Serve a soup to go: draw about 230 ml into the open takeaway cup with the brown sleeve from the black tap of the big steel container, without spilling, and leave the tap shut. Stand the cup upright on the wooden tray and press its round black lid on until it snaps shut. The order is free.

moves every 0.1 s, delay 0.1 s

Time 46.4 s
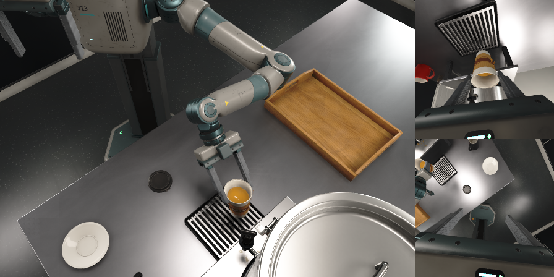C556 R411629392500600500400500506128e344583442 L529719348541571443582500558076e561687448

L556500551500489499500
L556499551500488500500
L557499551500488500500
L557499551500488500500
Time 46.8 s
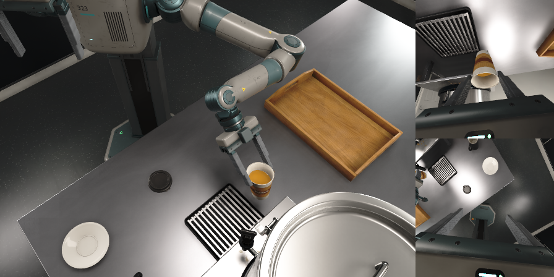C556 R411629392500600500400500506128e344583442 L546720363547571448574499567076e570681464

L557500552500489499500
L557500552500489499500
L556500552500489499500
L556499552501489500500
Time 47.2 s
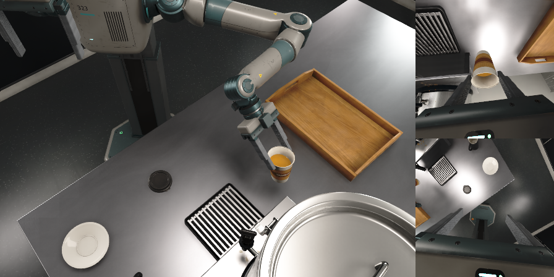C556 R411629392500600500400500506128e344583442 L564720378553571454566499575076e576671482

L556499552501489500500
L557499552500489500500e502465549
L556500552500488499500
L556499552500488499500
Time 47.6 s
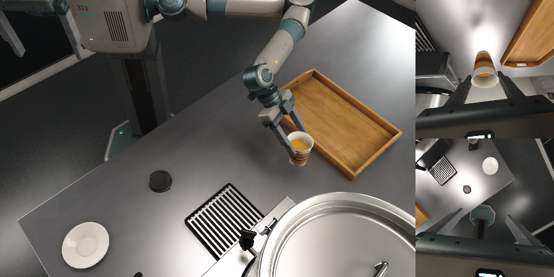C556 R411629392500600500400500506128e344583441 L582721393558572461557499582076e578659498

L556499552500489500500
L557499552500489500500
L556499552500489500500
L556499552500489499500
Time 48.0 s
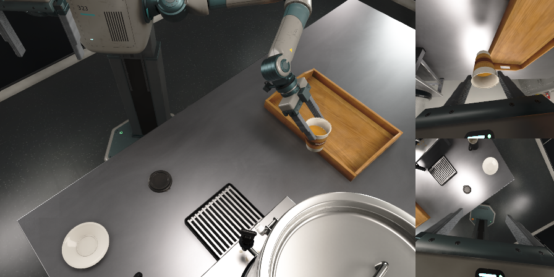C556 R411629392500600500400500506128e344583441 L599722408562572468547499588076e576649512

L556500552500488499500
L556500552500488499500
L556500552500489499500
L555500552500489499500
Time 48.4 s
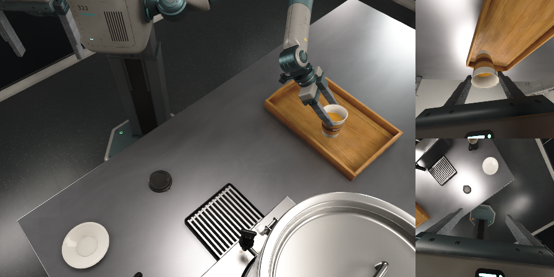C556 R411629392500600500400500506128e344583441 L617722423566571475536499593076e574643521

L552504549500490499500
L546511544500491500500
L533522532500493500500
L520531521
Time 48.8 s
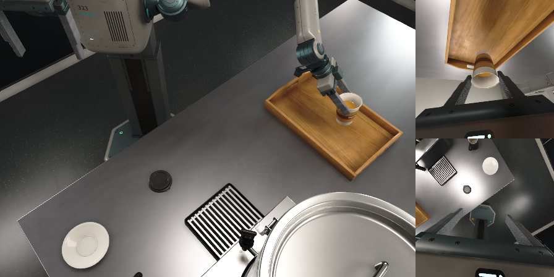C556 R411629392500600500400500506128e344584441 L633725437568571482527499596076e572640525

L509533511
L502529505
L500519502
hold
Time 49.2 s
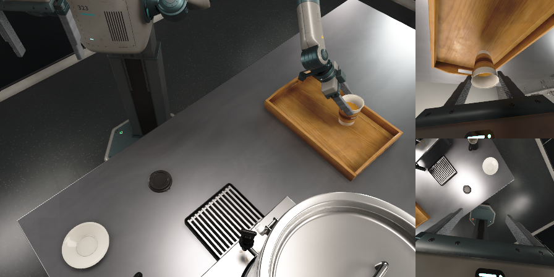C556 R411629392500600500400500506128e344584441 L637735441568571484524499597076e573643523

hold
hold
L498498501500500499500
hold
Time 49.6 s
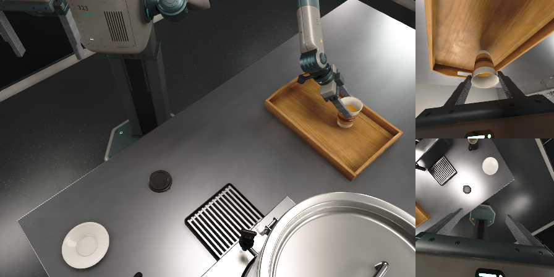C556 R411629392500600500400500506128e344583441 L637737441568571484524499597076e573643522

hold
hold
L498502501500499503500
L498506501501499507500
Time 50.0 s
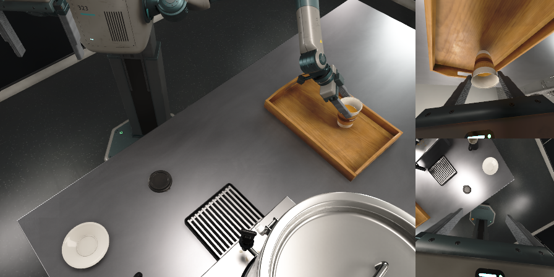C556 R411629392500600500400500506128e344584441 L636737441568571484524499597076e574643522

L498510501501500511500
L498512500501500512500
L499512500501500512500
L498512500501500510500
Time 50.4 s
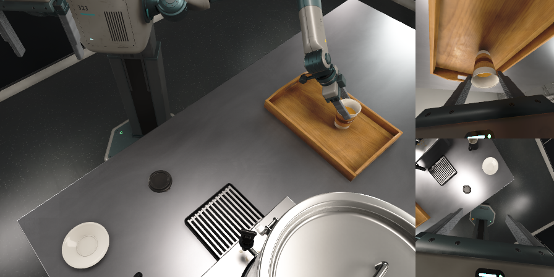C556 R411629392500600500400500506128e344584441 L636740441560578486523500597076e574644521

L498511501
L498511501
hold
L499504501500500501540
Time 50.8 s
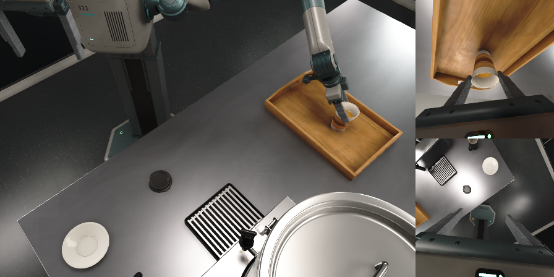C556 R411629392500600500400500506128e344583441 L636744441555583486523501597077e574644519

hold
L499502500500499501500
hold
hold
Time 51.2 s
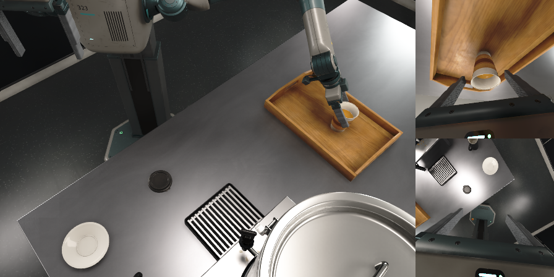C556 R411629392500600500400500506128e344584441 L636746440554583486523501597116e575645518

hold
hold
hold
hold
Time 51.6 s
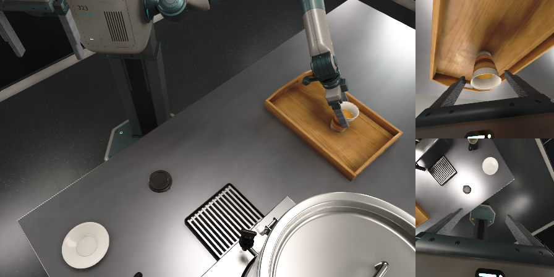C556 R411629392500600500400500506128e344583441 L636745440554583487522501597116e575645518

hold
hold
L499499501
L500499500
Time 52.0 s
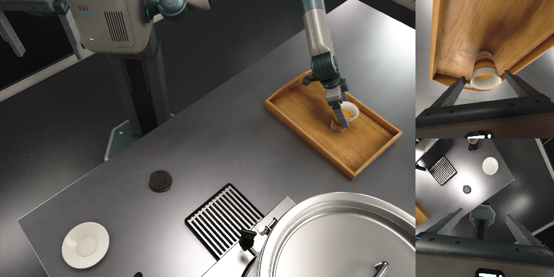C556 R411629392500600500400500506128e344584441 L636745440554583487522501597116e575645518

hold
hold
hold
L499498501
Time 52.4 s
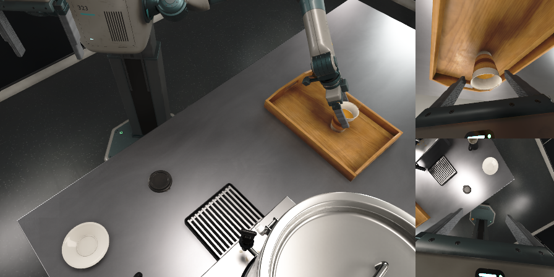C556 R411629392500600500400500506128e344584441 L636746440554583487522501597116e575645518

hold
hold
L493489503e499500506
L486479504
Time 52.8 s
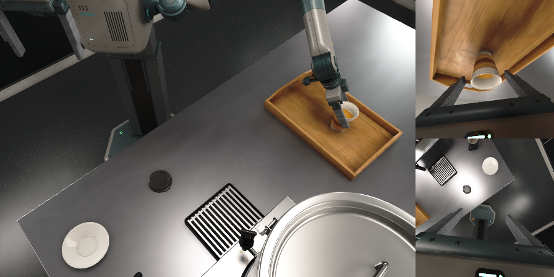C556 R411629392500600500400500506128e344584441 L636745440554583487522501597116e575645518

L478465506
L472455508
L471445509
L472439507
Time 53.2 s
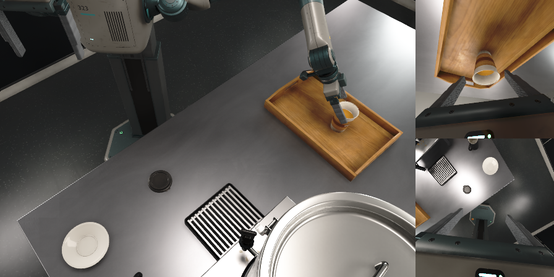C556 R411629392500600500400500506128e344583441 L630736442554583487522501597116e572640525

L473435505
L471436502501502501500
L461449495502506502500
L449466486504510503500e496491503
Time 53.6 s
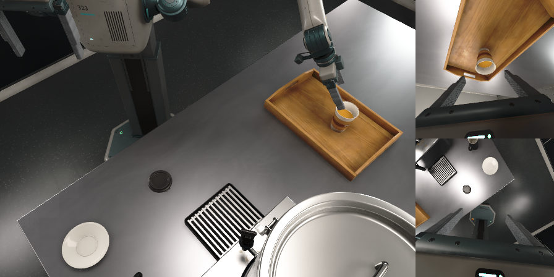C556 R411629392500600500400500506128e344584441 L622717443554583486523501597116e568632532

L438488479505514504500e502499493
L433503475506516504500e506504485
L430513473506517504500e509509479
L430518473507517505500
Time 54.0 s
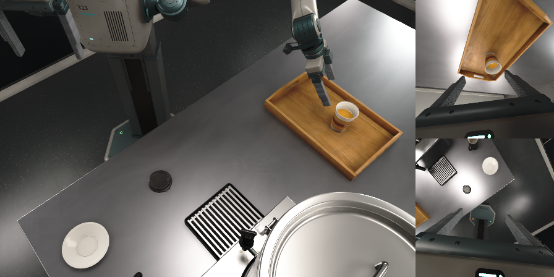C556 R411629392500600500400500506128e344583441 L604713437549586484536497593116e569632529

L429519472507517505500
L429519472506518505500
L429519473506518505500
L429519473506518505500
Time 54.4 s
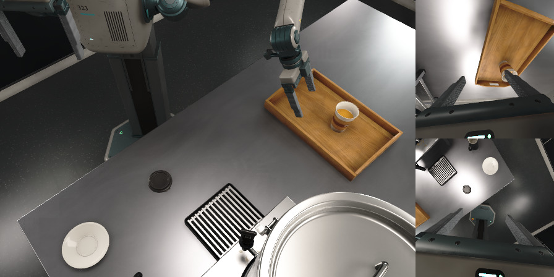C556 R411629392500600500400500506128e344583441 L583719428542589482553493585116e572637520

L428519473506517505500
L428519473507517505500
L428519473506517505500
L429519473507518505500
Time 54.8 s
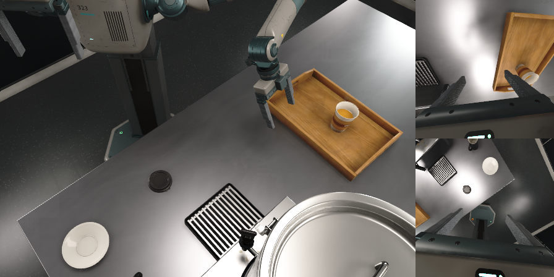C556 R411629392500600500400500506128e344583441 L562725419534592481568490573116e577648505

L429518474506517505500
L429518474506517505500
L429518474506517505500
L428518473506518505500e485568430
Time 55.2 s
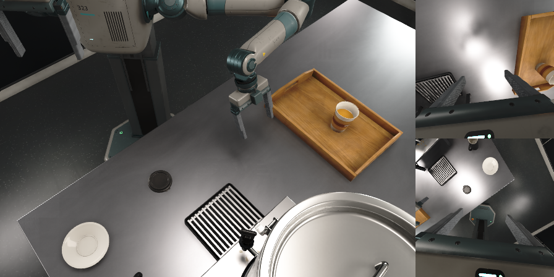C556 R411629392500600500400500506128e344583441 L541731411526595482580489559116e577668486

L428518473506518505500e477564428
L428518473506518504500e471558428
L428518474506517504500e467551430
L428518474507517504500e465538432
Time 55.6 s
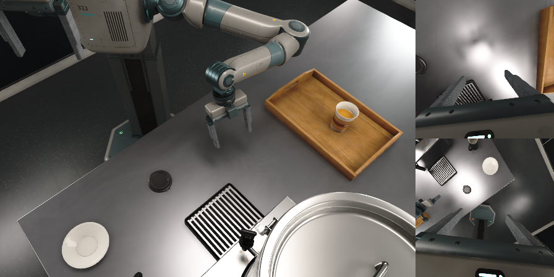C556 R411629392500600500400500506128e344583442 L519737403518597484590490542116e570687464

L429518474506517505500e464523436
L429517474506518505500e463511438
L429518474506518505500e462507441
L429517474506518505500e457512443
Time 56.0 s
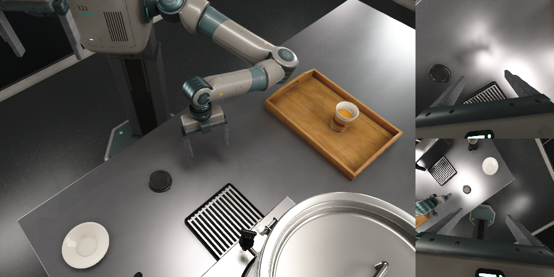C556 R411629392500600500400500506128e344583442 L498743395511599489597492524116e558693445

L429518475506517505500e454514446
L429517475506517505500e453508448
L431517476506517504500e453507452
L435516477505516504500e453507457
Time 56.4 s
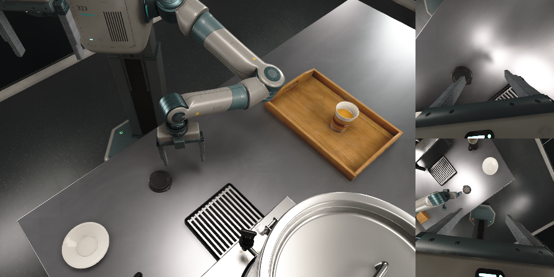C556 R411629392500600500400500506128e344583442 L477748387505600495600496506116e544696429

L445514481504514504500
L457510485503511503500
L473506491
hold
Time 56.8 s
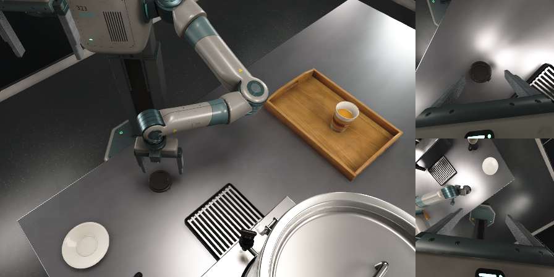C556 R411629392500600500400500506128e344583442 L460753381501600500600499491116e533698420

hold
hold
hold
hold
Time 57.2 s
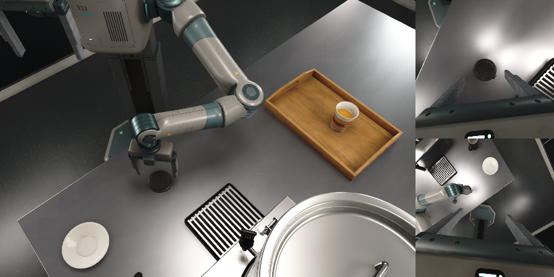C556 R411629392500600500400500506128e344583442 L458753380500600500599500490116e532698419

L499507501500500500497
L499516501500500500494
L500527502
L500533502
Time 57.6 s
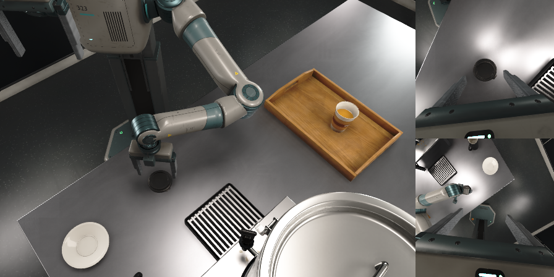C556 R411629392500600500400500506128e344583442 L458756380500600500599500490110e532700420

L500534502
L499531502
L499524502
L499518501
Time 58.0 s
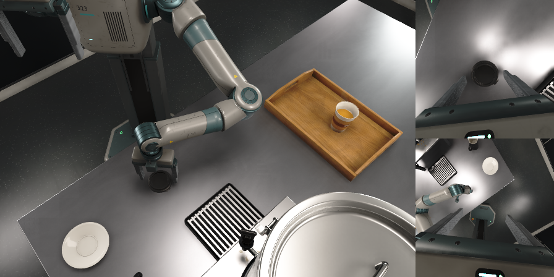C556 R411629392500600500400500506128e344583442 L458766380500600500599500490110e532705422

hold
L499505501500500500480
hold
L499500501500499500500
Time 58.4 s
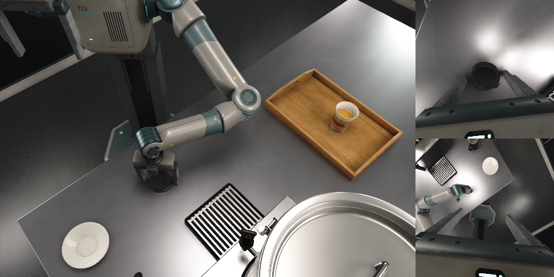C556 R411629392500600500400500506128e344583442 L458770380500600500599500490094e532706423

L499499501500499500494
hold
hold
hold
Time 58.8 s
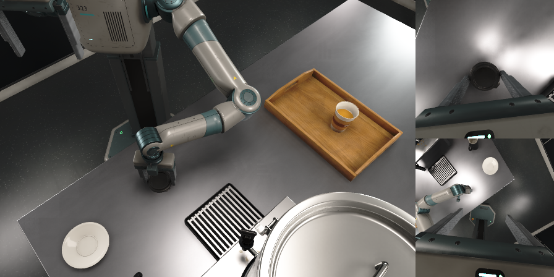C556 R411629392500600500400500506128e344583442 L458770380500600500600500490094e532706423

hold
L506491504
L515481506
L527468509
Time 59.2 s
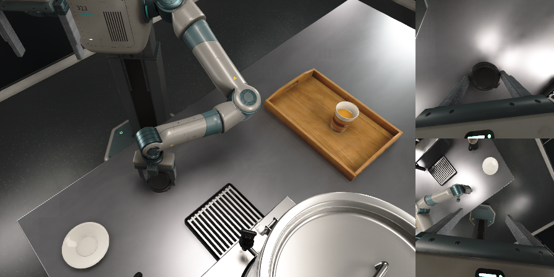C556 R411629392500600500400500506128e344583442 L459769380500600500600500490094e533706423

L537458512
L544454514
L549454516500501500500
L554459518500502500500e541468531
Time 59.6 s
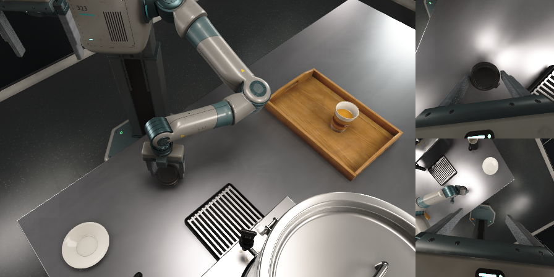C556 R411629392500600500400500506128e344583442 L470758383500600499600500490094e544698429

L560464519500503500500
L565473521501505500500
L569480522501506500500
L571485523501507499500
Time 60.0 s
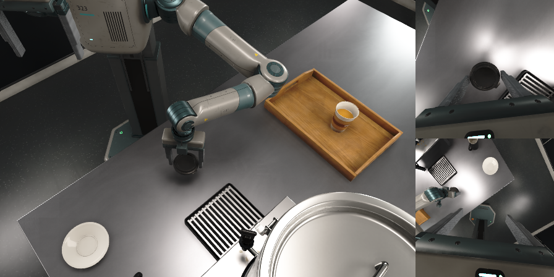C556 R411629392500600500400500506128e344583442 L488747389499600499599501487094e557689442

L572488523500507499500
L572489523500508499500
L573490523500508499500
L573490523500508499500
